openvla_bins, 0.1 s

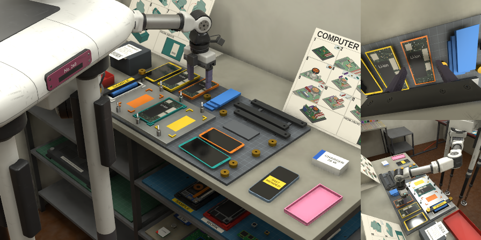R 67 -136 2108, 2 84 54, 69 38 -61, 75. Base. Camera 1929, -2 -84 -54

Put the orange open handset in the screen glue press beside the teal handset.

127 132 131 128 128 128 173 128 128 128
